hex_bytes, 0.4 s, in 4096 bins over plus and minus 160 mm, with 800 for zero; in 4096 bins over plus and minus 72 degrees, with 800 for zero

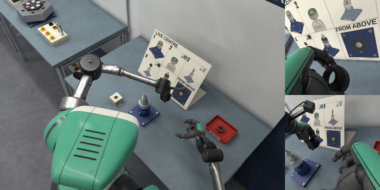R 178 970 574, -69 57 44, 55 1 84, 43, tips 15 7 124, 15 86 125, 6 44 74, -10 40 66, -21 39 59. L 120 1028 811, 0 100 1, -18 1 -98, 50, tips 15 -13 124, 24 -78 125, 6 -78 125, -10 -41 57, -21 -41 52. Base. Camera 1170, 0 78 62, 100 0 0

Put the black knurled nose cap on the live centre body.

8008008008008008008D28008008008008008008008008008008008008008008005429104EE800800800A457F382180D8017EB80E8027F18038047F07F4800800800800800800
